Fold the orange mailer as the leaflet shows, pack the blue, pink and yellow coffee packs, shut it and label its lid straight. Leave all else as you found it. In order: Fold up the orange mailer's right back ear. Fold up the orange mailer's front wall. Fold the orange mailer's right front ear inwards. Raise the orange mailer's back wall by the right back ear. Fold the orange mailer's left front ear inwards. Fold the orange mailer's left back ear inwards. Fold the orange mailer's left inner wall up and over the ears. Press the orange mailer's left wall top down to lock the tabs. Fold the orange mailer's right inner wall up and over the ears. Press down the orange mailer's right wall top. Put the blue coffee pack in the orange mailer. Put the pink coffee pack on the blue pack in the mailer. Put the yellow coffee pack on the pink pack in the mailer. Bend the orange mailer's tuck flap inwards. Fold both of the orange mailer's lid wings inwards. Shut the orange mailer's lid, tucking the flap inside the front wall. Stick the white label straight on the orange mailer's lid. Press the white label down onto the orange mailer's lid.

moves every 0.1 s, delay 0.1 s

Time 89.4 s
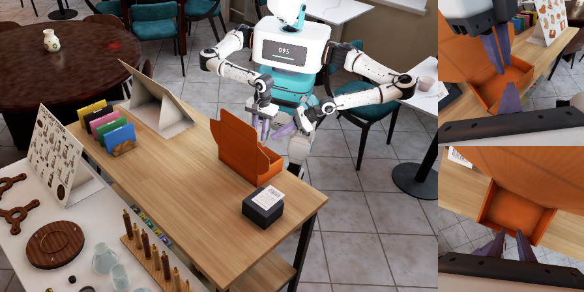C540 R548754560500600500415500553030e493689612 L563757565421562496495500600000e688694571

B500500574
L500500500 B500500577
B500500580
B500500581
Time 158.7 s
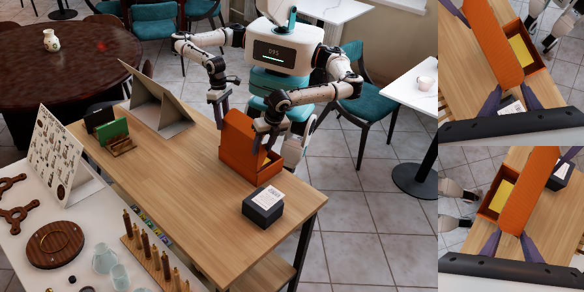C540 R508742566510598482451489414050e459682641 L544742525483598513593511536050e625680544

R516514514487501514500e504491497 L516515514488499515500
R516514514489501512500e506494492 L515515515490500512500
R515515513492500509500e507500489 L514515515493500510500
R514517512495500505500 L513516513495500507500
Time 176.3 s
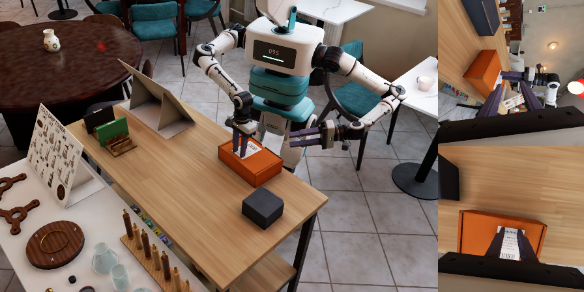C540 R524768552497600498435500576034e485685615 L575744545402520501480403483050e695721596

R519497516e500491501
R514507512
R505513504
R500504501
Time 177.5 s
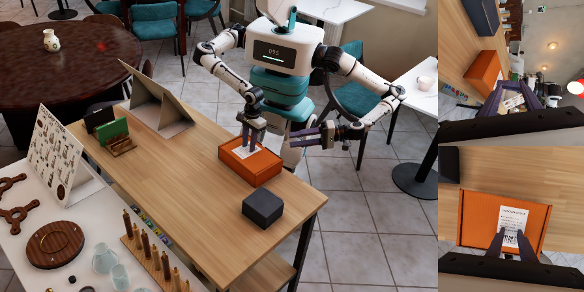C540 R535769561497600498435500576034e486683615 L575744545402520501480403483050e694721596

R519497516e505493498
R514507511
R505513503
R500503500
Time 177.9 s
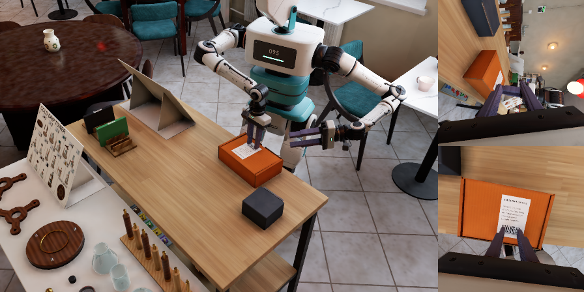C540 R540769566497600497435500576034e487682615 L575744545402520501480403483050e694721596

R499490501
R494472506500499500500
R486459514500496501500
R477463525499493501500e474474523
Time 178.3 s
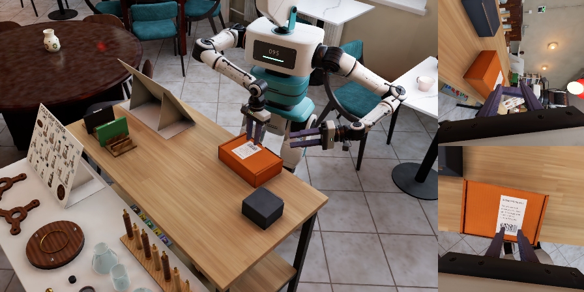C540 R539761568497600497434500575034e485679616 L575744545402520501480403483050e694721596

R471472532499492501500e468477530
R472478531500493502500
R477483525501494502500
R483488518501495501500
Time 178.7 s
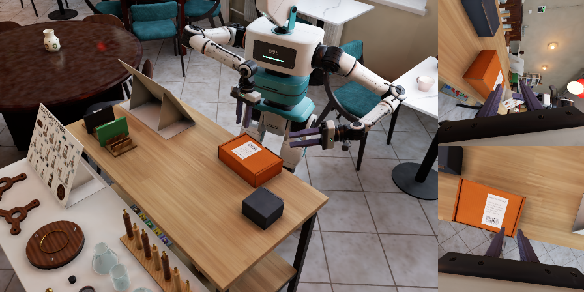C540 R527749580495600495426500568034e473670628 L575744545402520501480403483050e694721596

R488491513501497501500
R493494508501498501500
R497497504
hold
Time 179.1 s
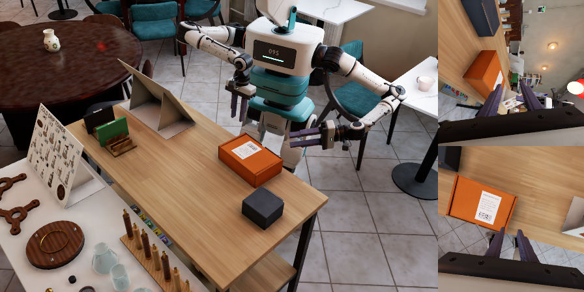C540 R523745586495600495423499564034e468667634 L575744545402520501480403483050e694721596

R499500500500500500500
hold
hold
hold
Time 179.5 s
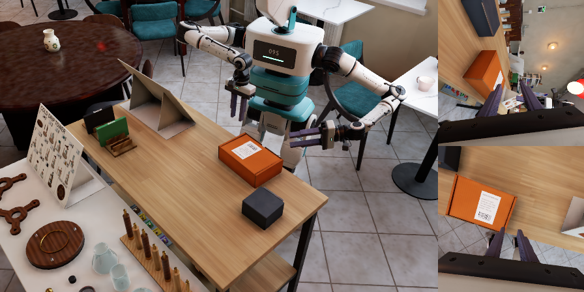C540 R522745586495600495423499564034e467667635 L575744545402520501480403483050e694721596

hold
hold
hold
hold
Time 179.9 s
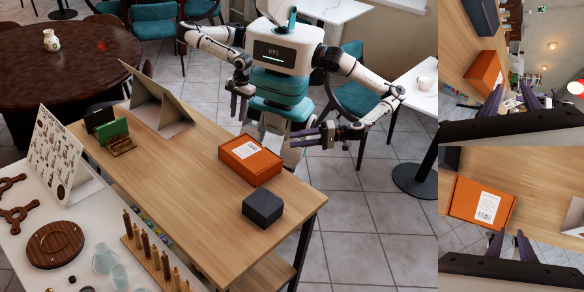C540 R522745586495600495423499564034e467667635 L575744545402520501480403483050e694721596

hold
hold
hold
hold
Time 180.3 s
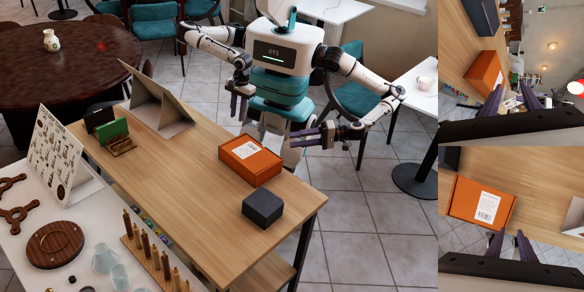C540 R522745586495600495423499564034e467667635 L575744545402520501480403483050e694721596

done
